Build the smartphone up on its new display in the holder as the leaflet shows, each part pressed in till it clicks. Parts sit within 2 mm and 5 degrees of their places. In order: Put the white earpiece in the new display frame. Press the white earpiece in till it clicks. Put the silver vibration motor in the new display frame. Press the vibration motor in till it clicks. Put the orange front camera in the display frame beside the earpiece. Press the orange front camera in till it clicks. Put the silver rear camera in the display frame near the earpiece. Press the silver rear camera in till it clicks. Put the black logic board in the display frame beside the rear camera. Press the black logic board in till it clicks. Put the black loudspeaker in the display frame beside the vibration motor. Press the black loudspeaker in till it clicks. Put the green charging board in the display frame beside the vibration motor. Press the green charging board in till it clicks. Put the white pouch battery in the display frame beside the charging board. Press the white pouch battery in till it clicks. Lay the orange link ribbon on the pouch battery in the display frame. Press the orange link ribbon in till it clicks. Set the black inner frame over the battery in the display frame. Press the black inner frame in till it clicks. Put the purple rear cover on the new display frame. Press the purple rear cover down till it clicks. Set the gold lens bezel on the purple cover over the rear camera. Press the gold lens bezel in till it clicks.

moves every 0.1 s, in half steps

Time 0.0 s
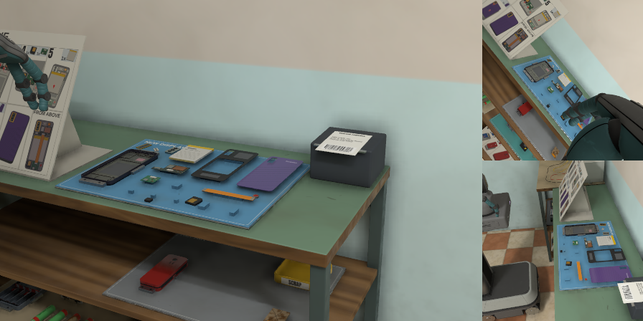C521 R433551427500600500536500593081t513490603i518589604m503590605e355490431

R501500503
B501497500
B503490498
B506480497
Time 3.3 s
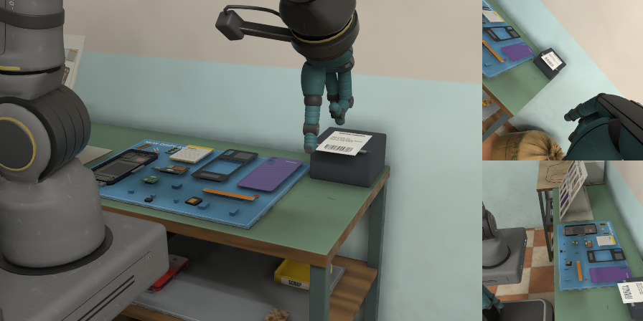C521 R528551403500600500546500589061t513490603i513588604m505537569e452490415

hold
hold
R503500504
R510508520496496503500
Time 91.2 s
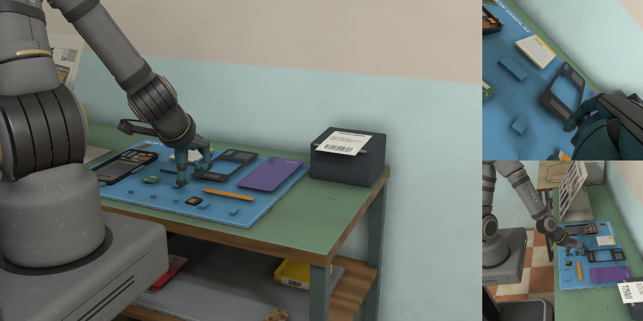C521 R482607499501600502555498583020t514517590i514562591m505537563e430498449

B477486500
B474485500
B481489500
hold
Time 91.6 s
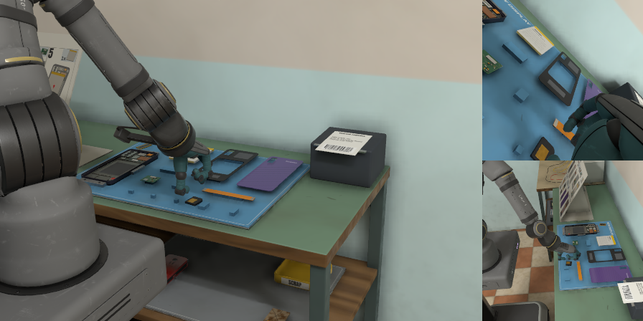C521 R483606487501600503555497583020t514517590i514562591m505537563e431498439

R502502505498500499500
hold
hold
hold
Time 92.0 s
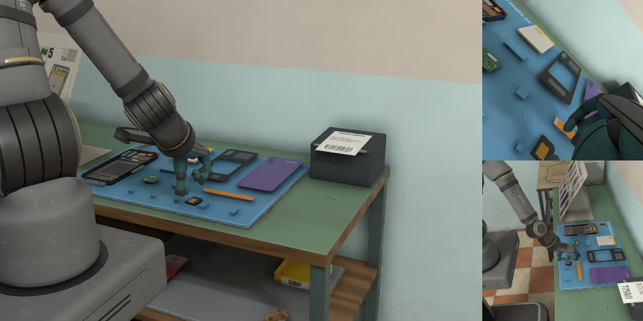C521 R483607488501600502555498583020t514517590i514562591m505537563e430498439

hold
hold
R502512501i500499500
R502522501t500502499i500497499m500500498
R502530501t500499500i500499500m500499500
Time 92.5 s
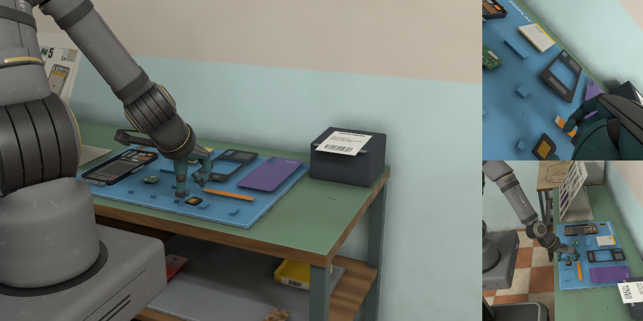C521 R483608488501600502555498583019t514518590i514561591m505537562e430499441

R500528500t500502500i500497500m500499499
R501522498t500501501i500500501m500500501
R503514499t500502500i500498500m499500500
R502508501t500501500i500501500m500500501
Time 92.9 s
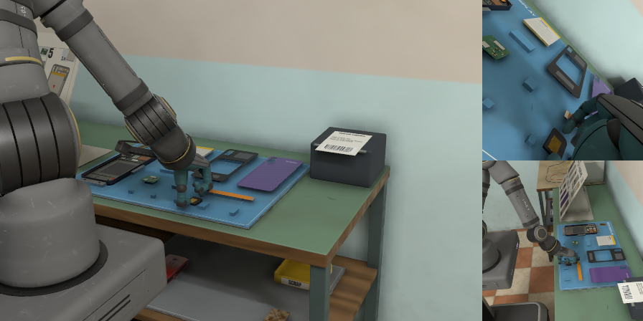C521 R483612488501600502555498583016t514519591i514559592m505537562e428503446

Rt500499500
Rt500499500i500501500
Rt500502500i500497500
Rt501505500i501495500
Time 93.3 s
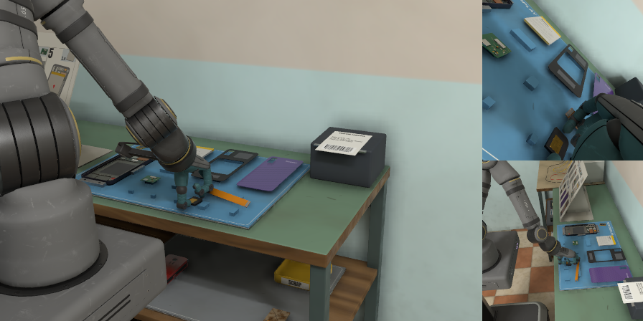C521 R483613488501600502555498583016t514519590i514560591m505536563e428503447

hold
Ri501495500
Rt500500499i500499499m500500499
Rt500502498i500497498m500500497
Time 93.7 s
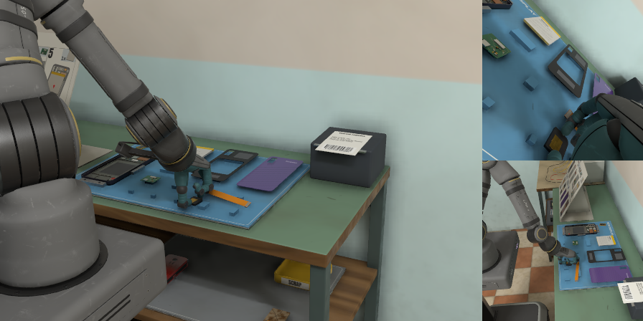C521 R483613488501600502555498583012t514521591i515556592m505536563e428503447

hold
Rt500504499i500496499m500500497
Rt500503499m500500497
hold
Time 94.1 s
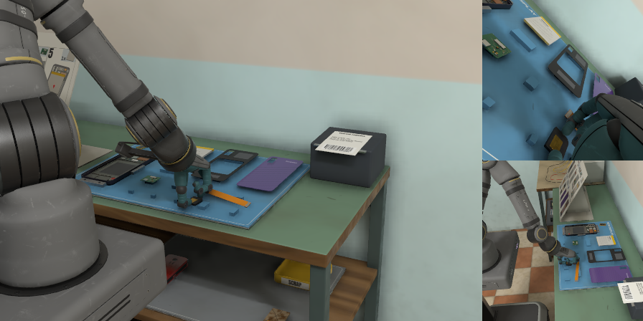C521 R483613488501600502555498583012t514522590i514556591m505536559e428503447

Rm500500497
hold
R502498501
R502492501m500501498
R502484501
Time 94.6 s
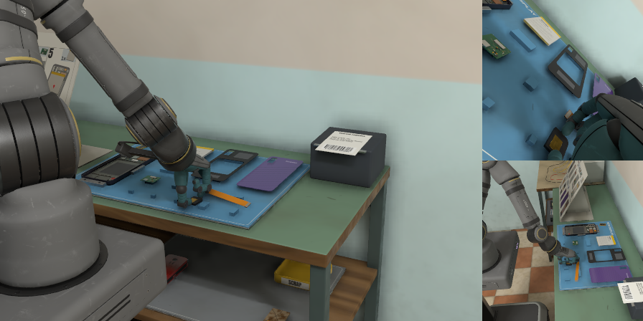C521 R483612488501600502555498583012t514522590i514556592m505537556e428503446

R502480505500492500500
R504480511500480500500
R498480514500460500500e533484487
R489480515500442500500
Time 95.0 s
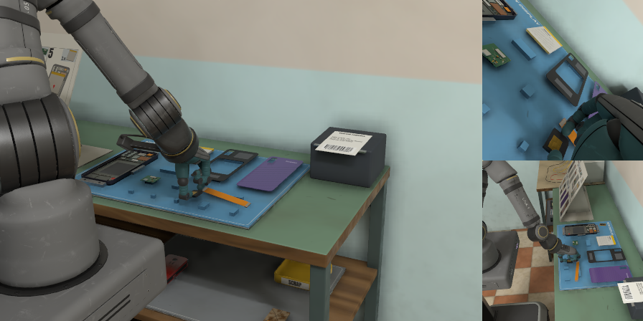C521 R483609490501600502546497589012t514522590i514556592m505537554e432500443

R481480522500424500500
R478482532500414500500e535504514
R477486540500408500500e527518532
R476490542499406502500e520530547
